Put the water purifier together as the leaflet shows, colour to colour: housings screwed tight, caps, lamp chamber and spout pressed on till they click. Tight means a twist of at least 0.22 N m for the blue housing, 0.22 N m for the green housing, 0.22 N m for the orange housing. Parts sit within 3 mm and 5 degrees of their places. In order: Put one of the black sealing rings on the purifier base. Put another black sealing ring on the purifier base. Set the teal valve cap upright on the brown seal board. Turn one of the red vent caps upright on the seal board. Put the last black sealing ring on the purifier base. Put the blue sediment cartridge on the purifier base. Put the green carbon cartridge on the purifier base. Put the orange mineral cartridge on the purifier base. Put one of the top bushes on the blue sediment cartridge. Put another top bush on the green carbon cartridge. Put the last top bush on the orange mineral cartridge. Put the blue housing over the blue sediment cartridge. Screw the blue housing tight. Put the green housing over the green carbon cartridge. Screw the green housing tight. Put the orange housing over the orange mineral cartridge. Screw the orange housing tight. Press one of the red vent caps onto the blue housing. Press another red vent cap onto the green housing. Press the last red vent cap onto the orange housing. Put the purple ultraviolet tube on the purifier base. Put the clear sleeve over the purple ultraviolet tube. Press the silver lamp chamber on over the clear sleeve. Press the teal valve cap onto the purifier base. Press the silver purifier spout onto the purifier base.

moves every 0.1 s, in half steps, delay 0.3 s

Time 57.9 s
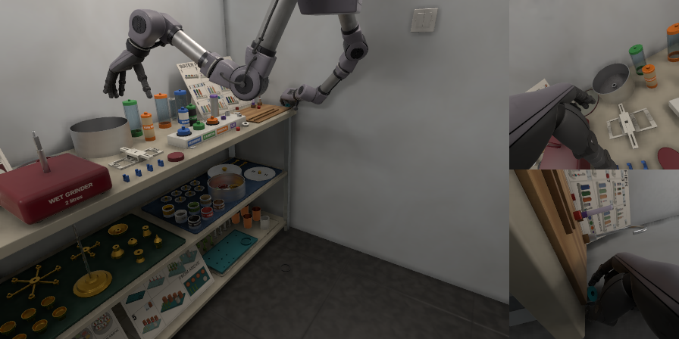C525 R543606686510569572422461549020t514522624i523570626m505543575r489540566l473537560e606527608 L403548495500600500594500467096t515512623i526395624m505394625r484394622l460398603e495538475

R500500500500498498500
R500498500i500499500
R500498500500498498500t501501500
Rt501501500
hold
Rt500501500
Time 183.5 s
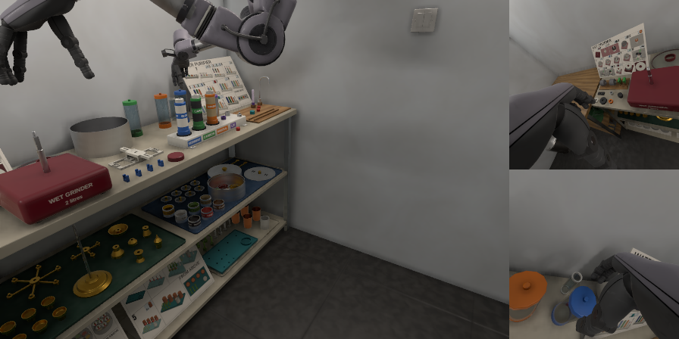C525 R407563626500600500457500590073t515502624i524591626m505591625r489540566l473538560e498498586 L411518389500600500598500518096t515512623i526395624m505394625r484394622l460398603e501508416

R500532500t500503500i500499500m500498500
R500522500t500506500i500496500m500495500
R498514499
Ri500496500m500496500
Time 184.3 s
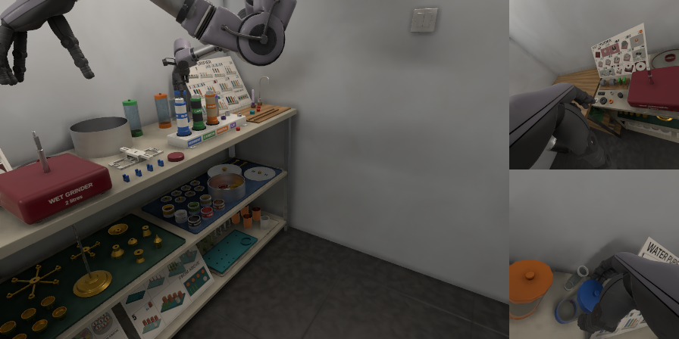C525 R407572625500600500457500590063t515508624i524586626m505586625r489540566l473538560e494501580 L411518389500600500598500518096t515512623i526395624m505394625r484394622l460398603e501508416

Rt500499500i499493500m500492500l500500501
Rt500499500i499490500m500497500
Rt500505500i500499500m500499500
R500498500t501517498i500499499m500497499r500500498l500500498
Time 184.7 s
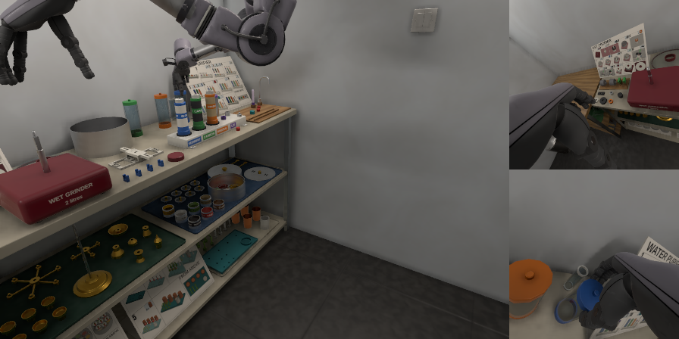C525 R407572625500600500457500590055t515512624i524583626m505582625r489540566l473537559e494501580 L411518389500600500598500518096t515512623i526395624m505394625r484394622l460398603e501508416

R502486496500498500500t502526496i500495499m500493498r500500497
R503466488500496500500t502524496i499490499m500489498l500500497
R506448470500488500500t501523496i499486499m500486497r500500497
R510438446500482500500t501522496r500500497l500500498
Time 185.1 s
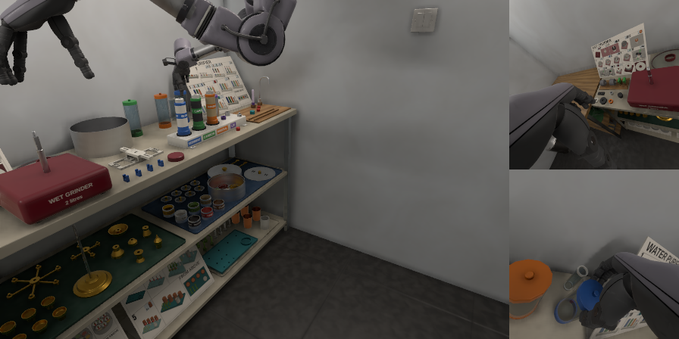C525 R407571625501600500457500590052t515514624i524582625m505581625r489540565l473538559e494501580 L411518389500600500598500518096t515512623i526395624m505394625r484394622l460398603e501508416

R516436428500478500500l500500498
R518434418498474499500i499488498r500500497l500500498
R520434413498474499500
R521434411498474499500r500501497l500501498
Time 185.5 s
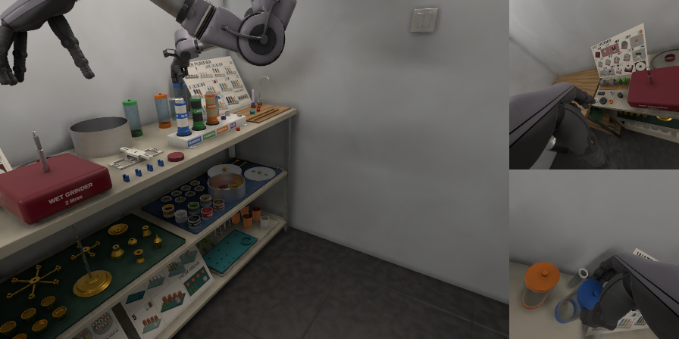C525 R409561617500600501449499586051t514515624i524581626m505581625r489540561l473538556e502500585 L411518389500600500598500518096t515512623i526395624m505394625r484394622l460398603e501508416

R519434410498474499500
R518436414498474499500
R518436414498474499500t503524496r500501498l500501498
R520434413498474499500
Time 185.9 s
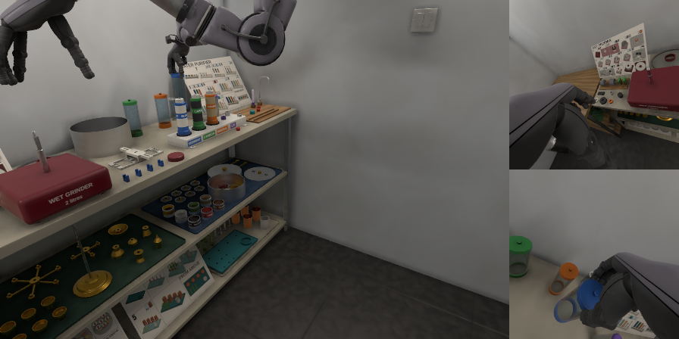C525 R414547599500600501434500575050t514515624i524580625m505581625r488541558l473538554e512498589 L411518389500600500598500518096t515512623i526395624m505394625r484394622l460398603e501508416

R518436412500474500500
R520438408500474500500
R520446404499474497500
R520456402499474497500
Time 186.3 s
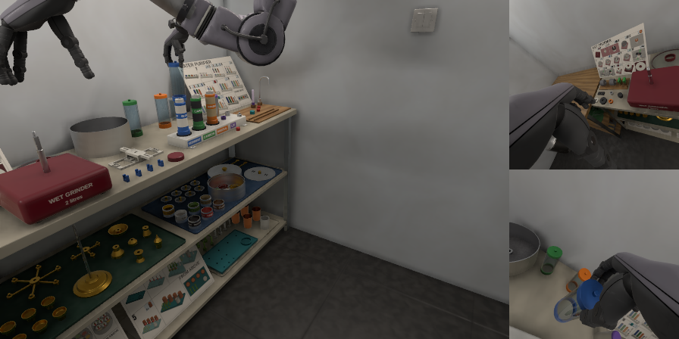C525 R418533581500600500421500562051t515515624i524580625m505580625r488542556l472539551e516500587 L411518389500600500598500518096t515512623i526395624m505394625r484394622l460398603e501508416

R521470400498474499500
R522486405498476499500
R516500422500480500500
R512510442500486500500
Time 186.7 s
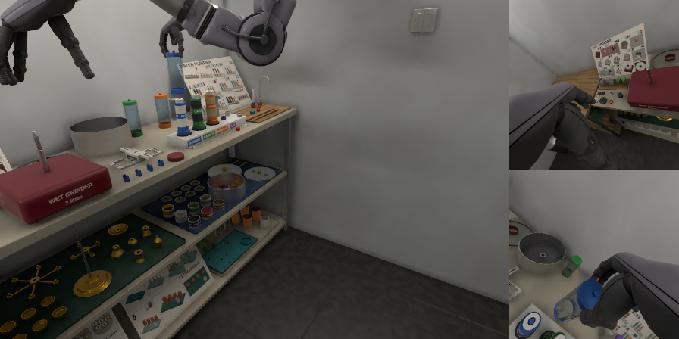C525 R422523561500600501411500546050t515515625i524580625m505580625r488542556l472539551e516510569 L411518389500600500598500518096t515512623i526395624m505394625r484394622l460398603e501508417

R507510468500492500500
R503506488
hold
hold
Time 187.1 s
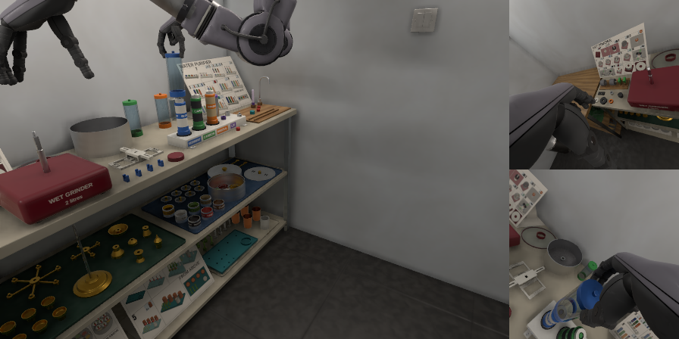C525 R426523547500600500406500534050t515515625i524580625m505580625r488542556l472539551e518515541 L411518389500600500598500518096t515512623i526395624m505394625r484394622l460398603e501508416

hold
R504504502
R506514502
R506532502
R502550501
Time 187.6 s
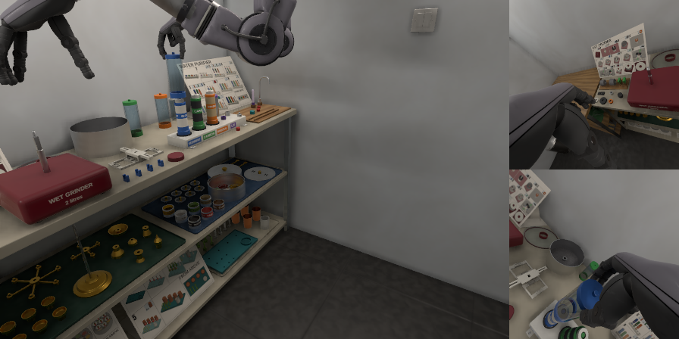C525 R426524546500600500406500533050t515515625i524580625m505580625r488542556l472539551e519515538 L411518389500600500598500518096t515512623i526395624m505394625r484394622l460398603e501508416

R500570500
R500582500
R502584501
R502576501
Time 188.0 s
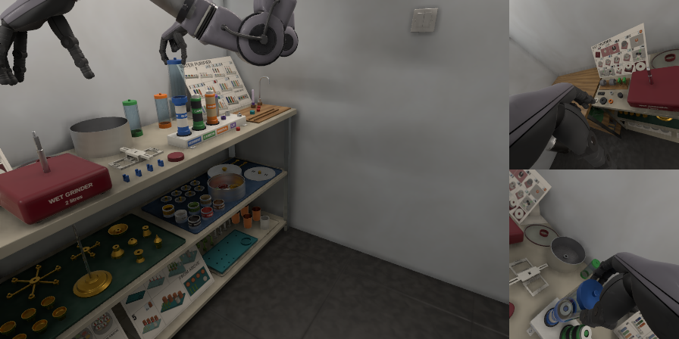C525 R426530546500600500406500533050t515515625i524580625m505580625r488542556l472539551e523515539 L411518389500600500598500518096t515512623i526395624m505394625r484394622l460398603e501508416

R500564500
R501550498
R500532500
R500518500
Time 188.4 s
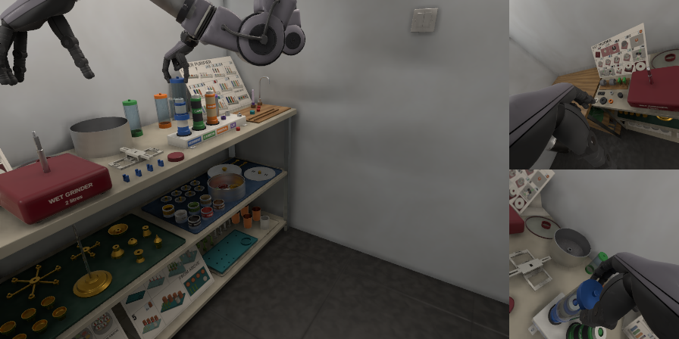C525 R427547546500600500406500533050t515515625i524580625m505580625r488542556l472539551e529514540 L411518389500600500598500518096t515512623i526395624m505394625r484394622l460398603e501508416

R500508500
R500502500
hold
hold
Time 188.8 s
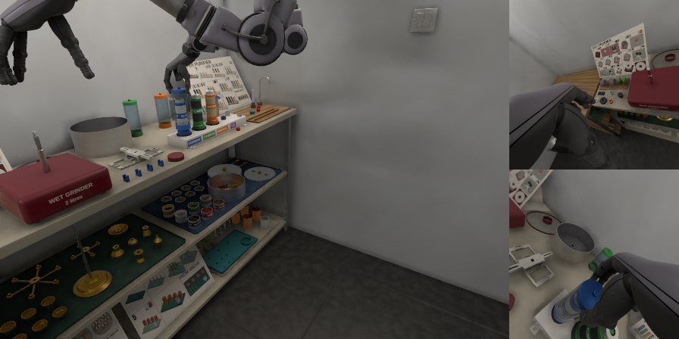C525 R427555546500600500406500533050t515515625i524580625m505580625r488542556l472539551e531514540 L411518389500600500598500518096t515512623i526395624m505394625r484394622l460398603e501508416

hold
R499498502
R499500502
R499504502
R500508500
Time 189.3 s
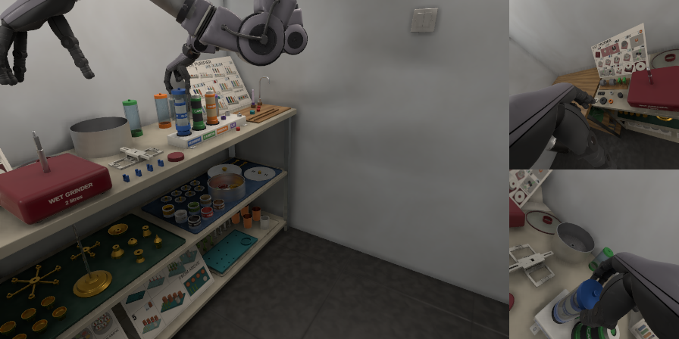C525 R427555546500600500406500533050t515515625i524580625m505580625r488542556l472539551e531514540 L411518389500600500598500518096t515512623i526395624m505394625r484394622l460398603e501508416

R500510500
R500510500
R500512500
R500510500
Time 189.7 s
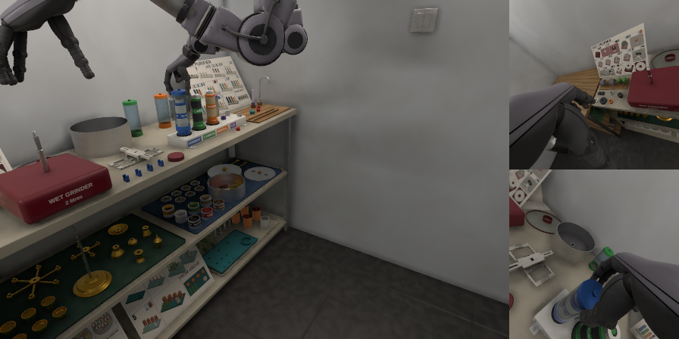C525 R427556547500600500406500533050t515515625i524580625m505580625r488542556l472539551e531514541 L411518389500600500598500518096t515512623i526395624m505394625r484394622l460398603e501508416

R502498501500500500500
R501498503t500523495i499488499r500501500l500501499
hold
hold
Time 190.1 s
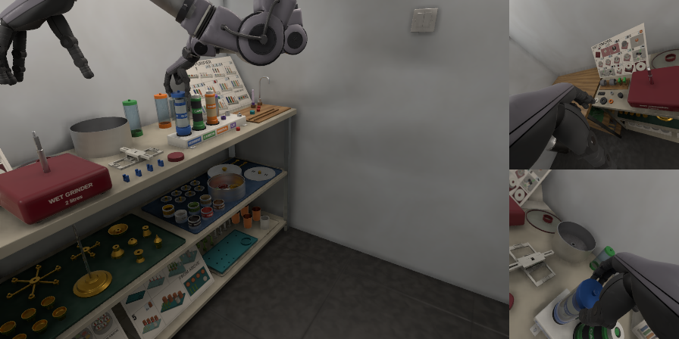C525 R426558546500600500406500533050t517515625i524581625m505580625r488542556l472539551e531514541 L411518389500600500598500518096t515512623i526395624m505394625r484394622l460398603e501508416

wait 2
R502498505503516499500
R502498505501534498500t498521496i499489499m500489498
R503500503500558500500t498519497
R502500505500578500500t498518497i500490499m500490498
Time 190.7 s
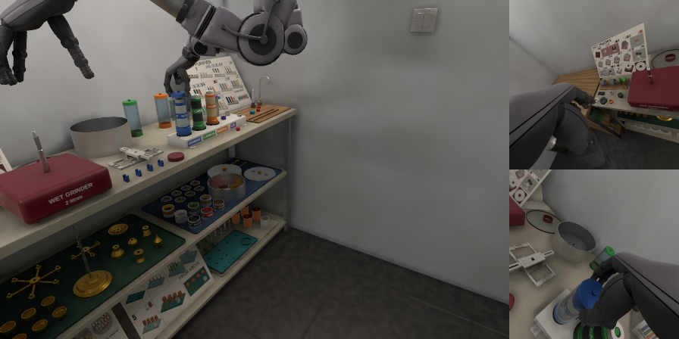C525 R426558546500600500406500534050t517515624i524581625m505580625r488543556l472540550e531514541 L411518389500600500598500518096t515512623i526395624m505394625r484394622l460398603e501508416

R502500505503588499500t498517497i500491499
R502500505503586499500t499513498i500493499m500493498
R505498504503556499500t500505500i500498500m500498500
R505498504501522498500t501501500i500501500m500501500
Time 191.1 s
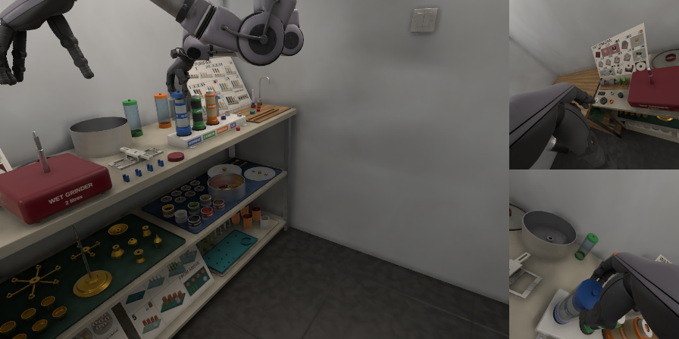C525 R426558546500600499430501571051t515514624i524581625m505580625r488543556l472540550e527515532 L411518389500600500598500518096t515512623i526395624m505394625r484394622l460398603e501508416

R503500503t501501500i500502500m500502500
R501502503501494498500t500501500i500502500
R499502502503458499500t499501500i500502500m500502500
R501502503501420498500t499499500i500503500m500503500
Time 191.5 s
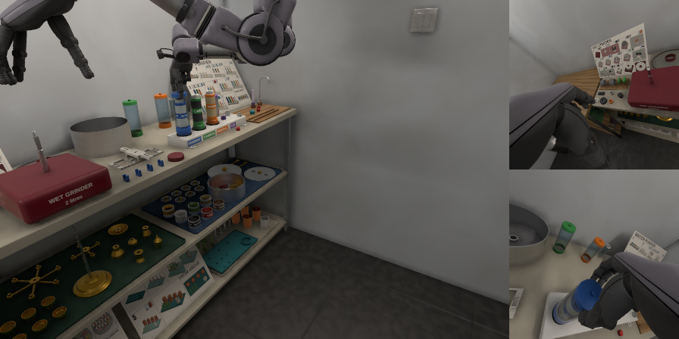C525 R426558546500600499457501590054t517512625i524581625m505580625r488543556l472540550e519515525 L411518389500600500598500518096t515512623i526395624m505394625r484394622l460398603e501508416

R503502503500398500500t499493499i501506500m500506500r500499503l500499503
R501500503499394502500t498490499i501508500m500509500r500499505l500499504
R500498500499396502500t499493500m500506500r500499505l500499505
R500498500499394502500i500502500r500499506l500499505
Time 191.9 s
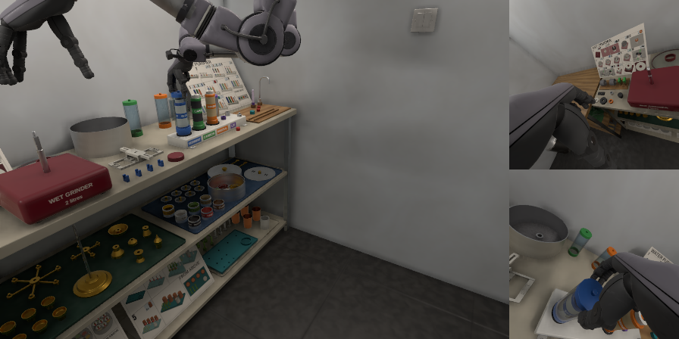C525 R426558547502600500427501568058t516511625i524584625m505583625r488543556l472540550e524515529 L411518389500600500598500518096t515512623i526395624m505394625r484394622l460398603e501508416

R500498500499394502500r500499505l500499504
R500498500497392501500i500499500r500499504l500499503
R500498500498392499500l500499502
R500498500498396499500
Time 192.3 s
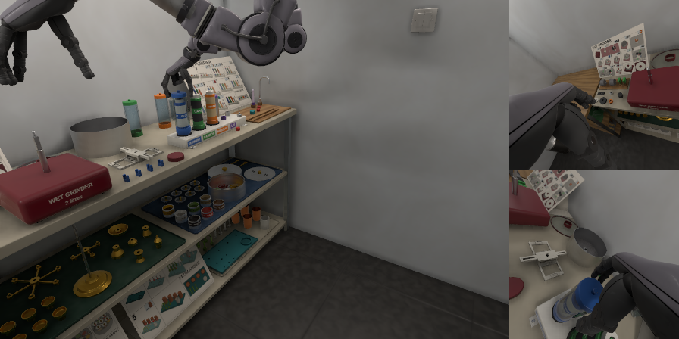C525 R426558547500600502400500500073t515503624i525591625m505590625r489541563l473539557e531513549 L411518389500600500598500518096t515512623i526395624m505394625r484394622l460398603e501508416

R500498500496394498500
R500498500496394498500
R498498499498394499500
R499498497498398499500t500501500i500498500m500498500
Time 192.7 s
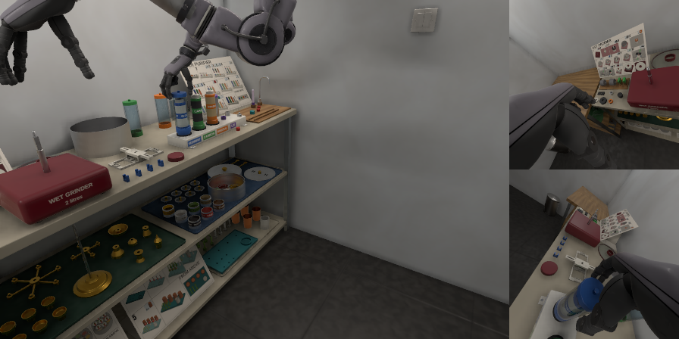C525 R426558547500600502428501431072t515503624i524590625m505590625r489540566l473537559e524507574 L411518389500600500598500518096t515512623i526395624m505394625r484394622l460398603e501508416

R499498497496418498500t500505500i499495500m500495500
R500498500496448498500t500508500i499492500m500491500
R500498500499472497500t500510500i499490500m500490500
Rt500511500i499489500m500489500
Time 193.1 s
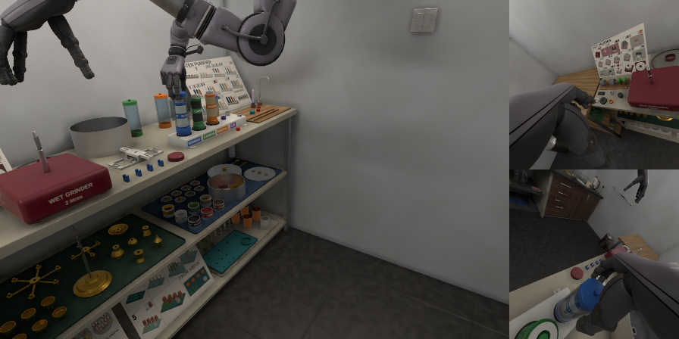C525 R426558547498600501491501400071t515503624i524589625m505589625r489540566l473537559e507504580 L411518389500600500598500518096t515512623i526395624m505394625r484394622l460398603e501508417

R500500500t500510500i500498500m500501500
Rt500502500m500499499
R501500503500502500500t501507499i500497499m500496498r500500498l500500498
R500500500500516500500t501510498i499492499m500491498r500500497
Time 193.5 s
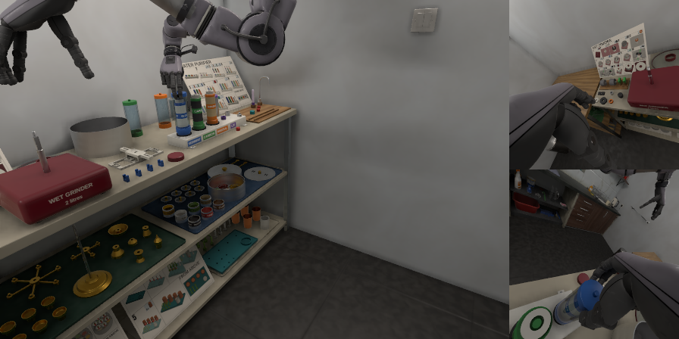C525 R426558546499600500509500400053t515513625i523580626m505581626r489540566l473537559e501504577 L411518389500600500598500518096t515512623i526395624m505394625r484394622l460398603e501508417

R500500500500534500500l500500497
R501500503500564500500t501513499i499491500m500490499r500500497
R501502503500590500500t501513499r500500497l500500498
R501502503502602501500l500500498
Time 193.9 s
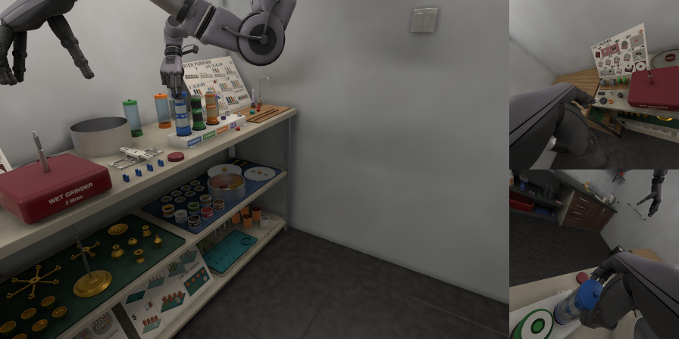C525 R426558546500600500501500400052t515514624i524581625m505581625r489540563l473537557e502504578 L411518389500600500598500518096t515512623i526395624m505394625r484394622l460398603e501508416

R501502503501606503500i499490499r500500497l500500498
R501502503501606503500
R501502503502606501500r500501497l500501498
R500502504502604501500
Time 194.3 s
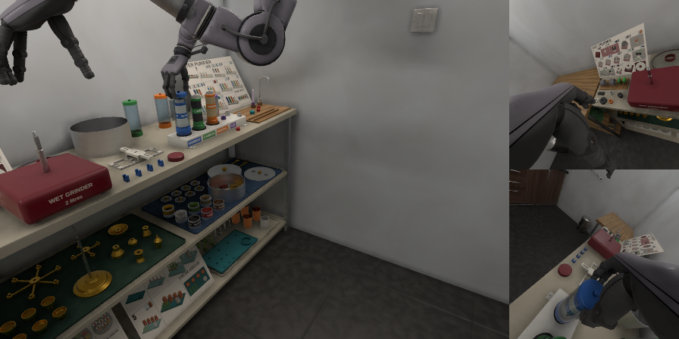C525 R426558546500600501443501418051t515515624i524581626m505581625r489540560l473537555e515503581 L411518389500600500598500518096t515512623i526395624m505394625r484394622l460398603e501508416

R500502504502606501500
R502502505503604499500t498513498r500501499l500501499
R503502503503606499500
R503502503504608500500
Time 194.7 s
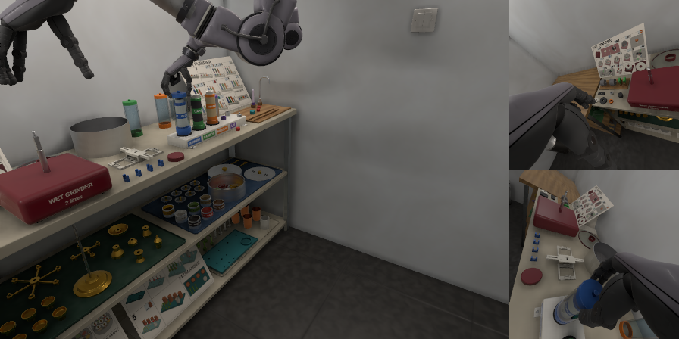C525 R426558546500600499402500480051t517514625i524581626m505581625r488541557l473538553e529510563 L411518389500600500598500518096t515512623i526395624m505394625r484394622l460398603e501508416

R503502503505608498500r500501499l500501499
R503502503503604497500
R505502504503598499500t498511499i500494499m500494499
R505502504503566499500t500504500i500498500m500499500
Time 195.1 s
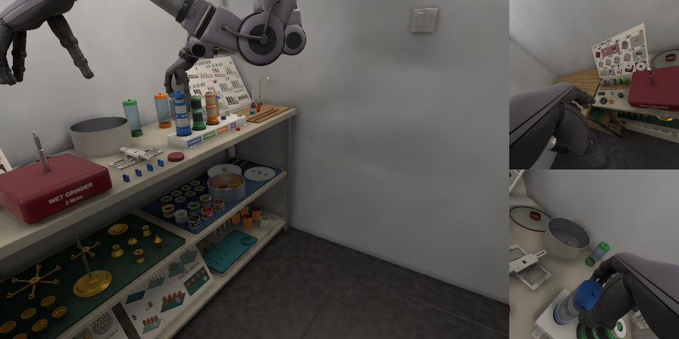C525 R426558546500600499416500554051t516514624i523580626m505580625r488542556l472539552e529514538 L411518389500600500598500518096t515512623i526395624m505394625r484394622l460398603e501508416

R505502504501528498500t500501500i500501500m500501500r500499501l500499501
R505502504501494498500t501500500i500502500m500501500
R504502502501468498500m500502500
R504502502501438498500t499500500i500502500m500502500
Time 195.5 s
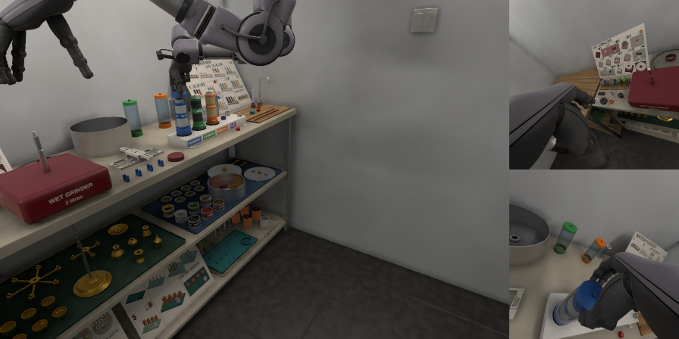C525 R426558546500600500457500590053t516512625i523580625m505580625r488543556l472540551e519515525 L411518389500600500598500518096t515512623i526395624m505394625r484394622l460398603e501508417

R502502501501412498500t499498500i500503500m500504500
R502500501500400500500t498494500i501506500m500507500r500499503l500499502
R500498500499398502500t499492500i501508500m500508500r500499505l500499504
R500498500499400502500t499494500i501506500r500498506l500499505
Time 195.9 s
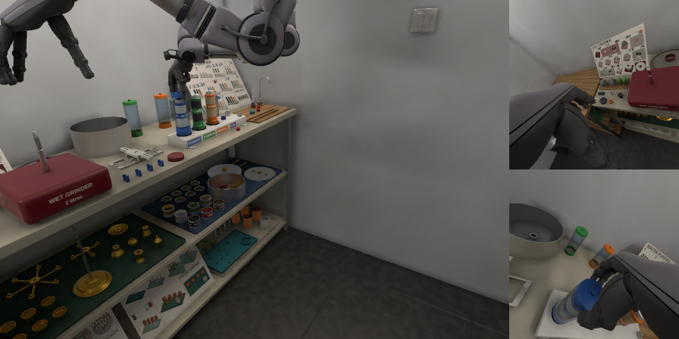C525 R426559547501600500433500574056t517511625i524583625m505582625r488542556l473539552e523515528 L411518389500600500598500518096t515512623i526395624m505394625r484394622l460398603e501508416

R500498500497398501500i500502500r500499506l500500505
R500498500498396499500l500500503
R500498500498398499500r500500503l500500502
R498498499497400501500
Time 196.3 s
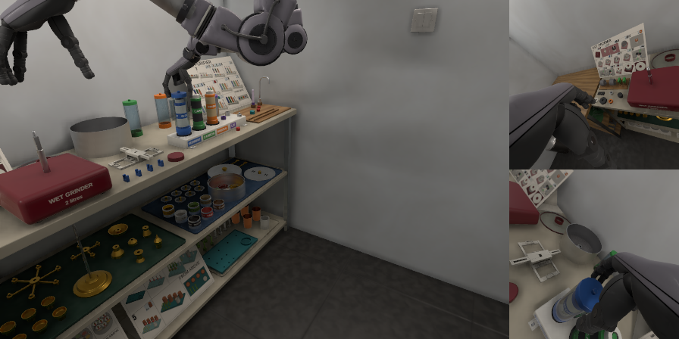C525 R426559547501600502401500512071t516503625i524590625m505590625r489540562l473538557e531514544 L411518389500600500598500518096t515512623i526395624m505394625r484394622l460398603e501508416

R500498500497400501500
R500498500496398498500
R498498499496398498500
R498498499496396498500
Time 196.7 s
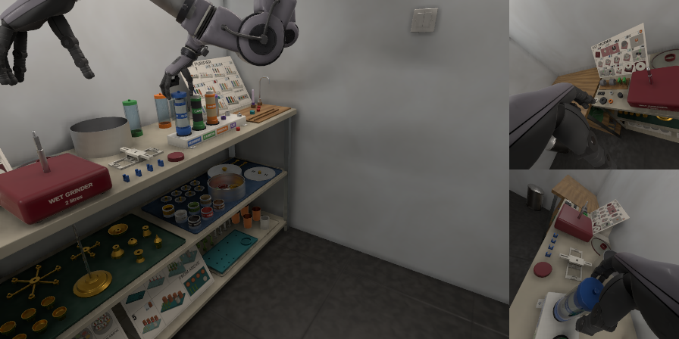C525 R426559547500600502418501442072t515503625i524590625m505590625r489540566l473538559e527508570 L411518389500600500598500518096t515512623i526395624m505394625r484394622l460398603e501508416

R499498497497400501500t500501500i500499500m500498500
R499496497497424501500t500505500i500495500m500495500
R499496497496448498500t500508500i499492500m500492500
R501498498499472497500t499510500i499490500m500490500
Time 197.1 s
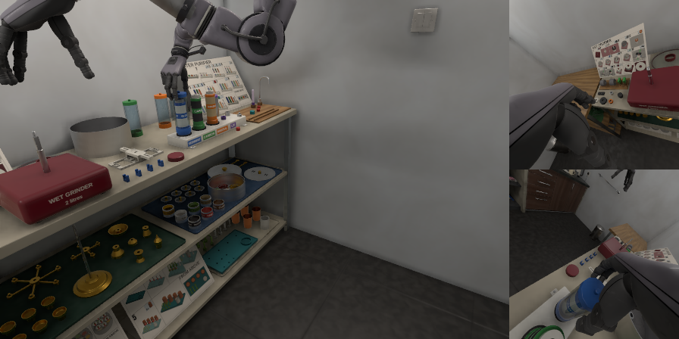C525 R426559547499600502477501403072t515503625i524590625m505590625r489540566l473538559e511503581 L411518389500600500598500518096t515512623i526395624m505394625r484394622l460398603e501508417

Rt499511500i499489500m500489500
Rt500510500i500498500m500500499
Rt501501500m500499499
R499500502500502500500t501506499i500497499m500496498r500500498l500500498
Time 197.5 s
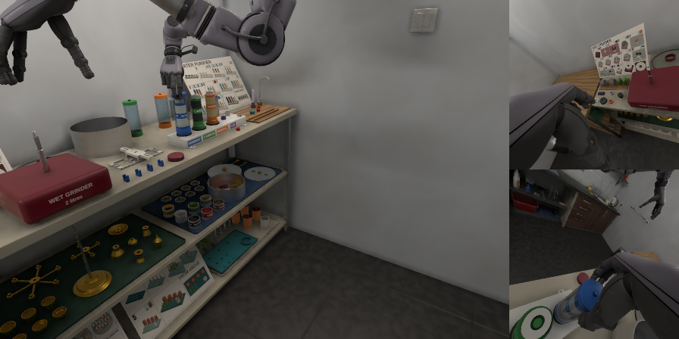C525 R426558546499600500509500400055t515511625i524581626m505582626r489540566l473538559e501504577 L411518389500600500598500518096t515512623i526395624m505394625r484394622l460398603e501508417

R500500500500516500500t501511498i499492499m500491498r500500497
R501500503500534500500m500492499l500500497
R501500503500564500500t501514498i499491499m500490499r500500497
R499500502500590500500r500500497l500500498
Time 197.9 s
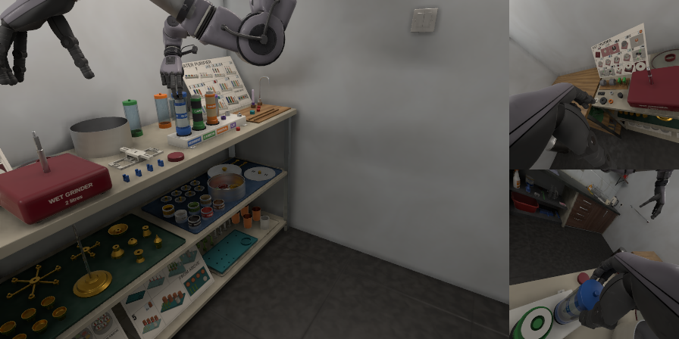C525 R426558546499600500507500400053t515513624i524581625m505582625r489540565l473538558e501505577 L411518389500600500598500518096t515512623i526395624m505394625r484394622l460398603e501508416

R501502503500602500500l500500498
R501502503501606503500t501512499r500500497l500500498
R501502503501604503500
R501502503502608501500r500501497l500501498
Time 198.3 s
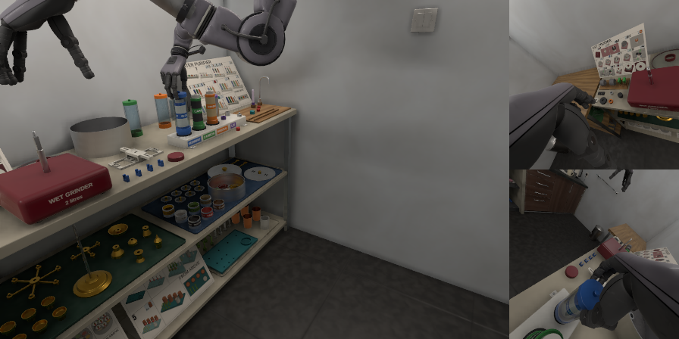C525 R426559546500600500458501409051t515514624i524581625m505581625r489540561l473538556e511503581 L411518389500600500598500518096t515512623i526395624m505394625r484394622l460398603e501508416

R500502504502606501500
R503502503502606501500
R502502505503606499500t498513498r500501499l500501498
R503502503503608499500
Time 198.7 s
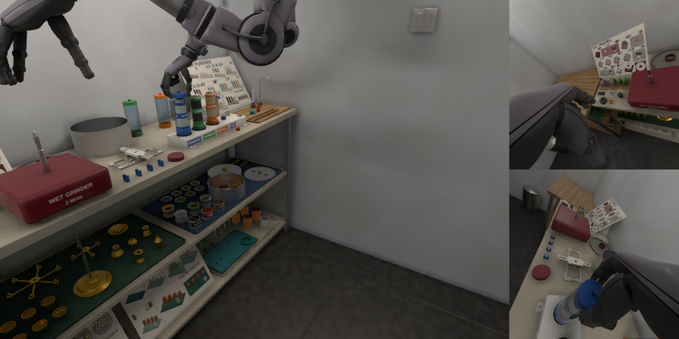C525 R426559546500600500407500462051t516514624i524581625m505581625r488541558l473538553e527508570 L411518389500600500598500518096t515512623i526395624m505394625r484394622l460398603e501508416

R503502503504604500500
R503502503503606497500m500492498r500501499l500501499
R505502504503604497500
R505502504503598499500t498510499i500494500m500494499
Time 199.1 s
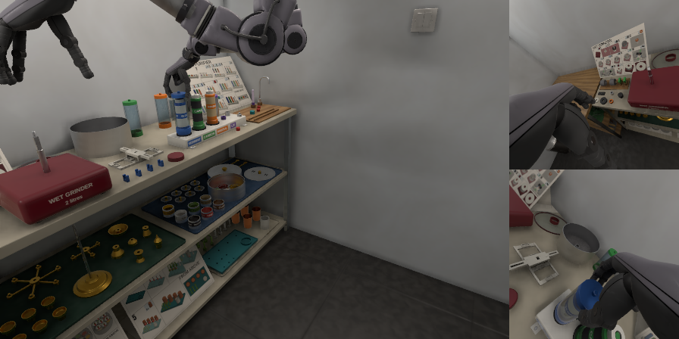C525 R426559546500600499407500537051t517514624i524580625m505580625r488542557l472539551e531514544 L411518389500600500598500518096t515512623i526395624m505394625r484394622l460398603e501508416

R505502504503566499500t499504500i500498500m500499500
R505500504503530499500t500501500i500501500m500501500r500499501l500499501
R506502502502494496500t501500500
R504502502501468498500i500502500m500502500
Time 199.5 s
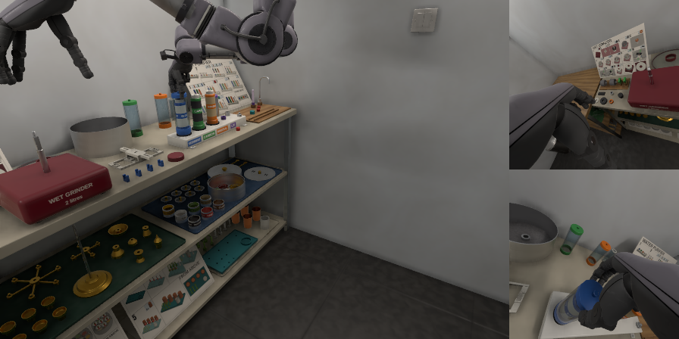C525 R426559546500600499453500588052t516513624i523580625m505579625r488543556l472540550e521515527 L411518389500600500598500518096t515512623i526395624m505394625r484394622l460398603e501508417

R501502503501436498500t499500500m500502500
R502502501500412500500t499498500i500503500m500504500
R502500501500402500500t498494500i501506500m500507500r500499503l500499502
R500498500500398500500t499492500i501508500m500508500r500499505l500499504
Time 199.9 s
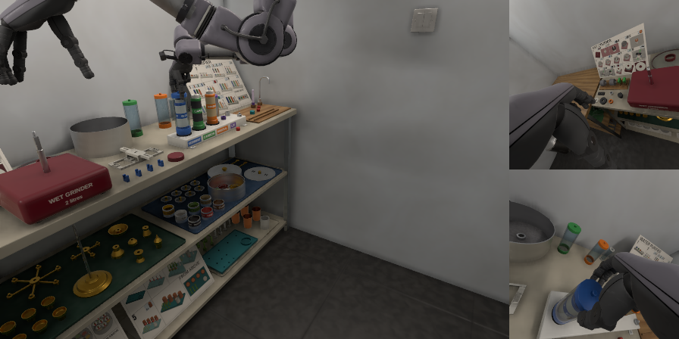C525 R426559547501600500445500583055t517511624i524582625m505581625r488542557l472539551e520515526 L411518389500600500598500518096t515512623i526395624m505394625r484394622l460398603e501508416

R500498500497400501500t499494500i501506500r500499506l500498505
R500498500497400501500r500499506l500499505
R500498500497396501500l500500504
R498498499497400501500l500500503
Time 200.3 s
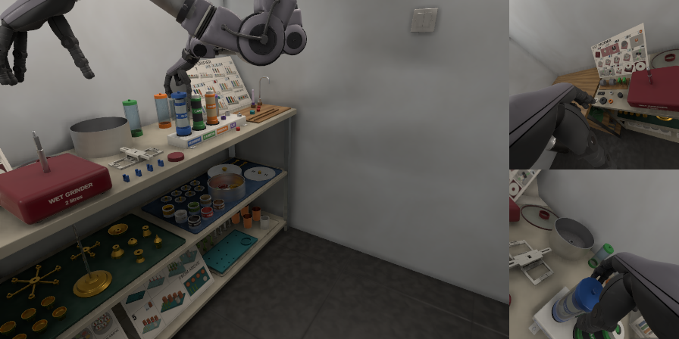C525 R426559547501600502404501529069t516505624i524589625m505589625r489541560l473538554e530514539 L411518389500600500598500518096t515512623i526395624m505394625r484394622l460398603e501508416

R500498500497398501500r500500501
R500498500498400499500
R500498500498398499500
R498498499496400498500
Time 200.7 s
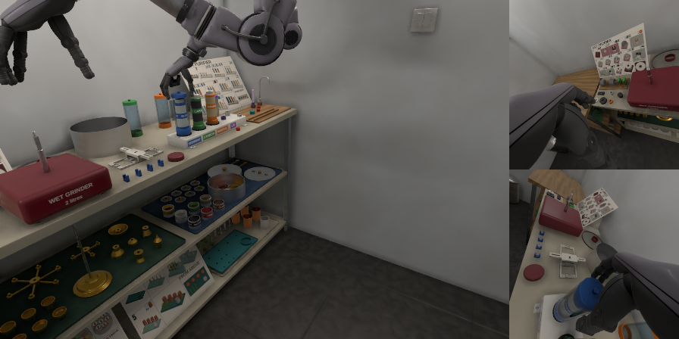C525 R426559547500600502409501459072t515503624i524590625m505590625r489540565l473538559e529510564 L411518389500600500598500518096t515512623i526395624m505394625r484394622l460398603e501508416

R498498499496398498500
R498496499496400500500t500502500i500497500m500498500
R499496497496422500500t500505500i499494500m500495500
R499498497498448499500t500508500i499491500m500491500
